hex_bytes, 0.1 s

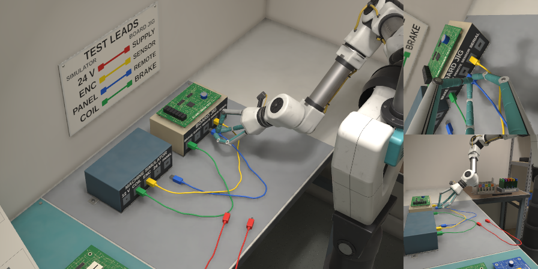R 66 1360 1548, -61 66 45, 53 75 -39, 4, tips 0 -1 195, 11 3 198, -12 4 199. Base. Camera 1407, 1 66 75, 100 -1 0

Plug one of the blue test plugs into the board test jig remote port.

7F17EA80B7F77ED800E83800800800800800800800800800800800800
